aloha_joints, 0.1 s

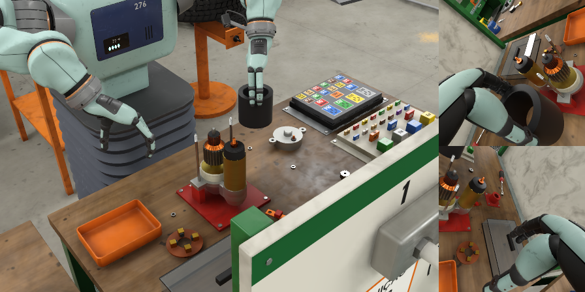R joints 121 89 -112 123 113 -45 25, 446 -216 253, 0 0 -100, 76 65 0, 74, tips 12 -4 105, 18 82 106, 3 82 105. L joints 124 73 -114 131 87 -41 62, 416 117 226, 0 0 -100, -76 65 0, 70, tips 12 2 106, 18 -82 106, 3 -81 105. Torso joints 279. Base. Camera 1133 -520 795, -64 48 -60, 62 79 -3
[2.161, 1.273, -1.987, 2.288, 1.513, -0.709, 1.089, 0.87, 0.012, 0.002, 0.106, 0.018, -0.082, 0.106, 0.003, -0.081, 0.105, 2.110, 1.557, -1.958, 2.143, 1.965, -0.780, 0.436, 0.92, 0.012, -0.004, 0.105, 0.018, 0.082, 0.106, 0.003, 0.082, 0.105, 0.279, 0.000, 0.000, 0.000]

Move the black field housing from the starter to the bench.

[1.994, 1.264, -1.986, 2.305, 1.238, -0.690, 1.231, 0.69, 0.015, -0.033, 0.105, 0.017, -0.060, 0.108, 0.003, -0.068, 0.104, 2.111, 1.557, -1.958, 2.145, 1.962, -0.781, 0.439, 0.93, 0.013, -0.004, 0.105, 0.018, 0.082, 0.105, 0.003, 0.083, 0.105, 0.279, 0.000, 0.000, 0.000]
